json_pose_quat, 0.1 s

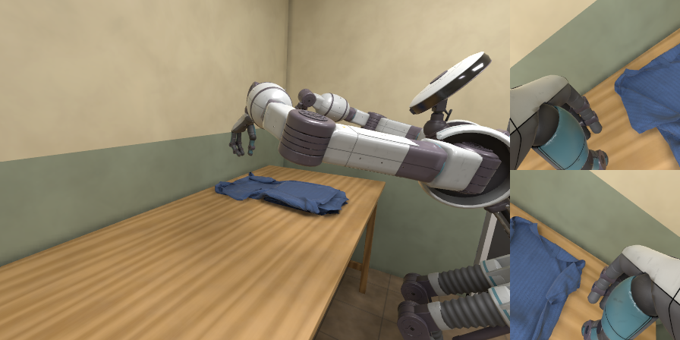R 850 -202 266, -13 0 -99, 99 1 -13, 28, tips 22 34 153, 30 82 155, 6 82 155. L 847 228 263, -13 1 -99, -99 0 13, 28, tips 21 -34 153, 30 -82 155, 6 -82 155. Base. Camera 205 1107 454, 54 -80 -24, -83 -56 0
{"right": {"position": [0.850, -0.202, 0.266], "rotation": [0.046, -0.703, -0.709, 0.045], "gripper": 0.028, "thumb": [0.022, 0.034, 0.153], "index": [0.030, 0.082, 0.155], "middle": [0.006, 0.082, 0.155]}, "left": {"position": [0.847, 0.228, 0.263], "rotation": [0.042, 0.704, -0.707, -0.051], "gripper": 0.028, "thumb": [0.021, -0.034, 0.153], "index": [0.030, -0.082, 0.155], "middle": [0.006, -0.082, 0.155]}, "base": [0.000, 0.000, 0.000]}

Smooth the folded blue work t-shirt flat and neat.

{"right": {"position": [0.810, -0.204, 0.272], "rotation": [0.059, -0.702, -0.708, 0.058], "thumb": [0.022, 0.033, 0.153]}, "left": {"position": [0.808, 0.234, 0.269], "rotation": [0.054, 0.703, -0.706, -0.065], "thumb": [0.022, -0.034, 0.153], "index": [0.030, -0.081, 0.155], "middle": [0.006, -0.082, 0.154]}}
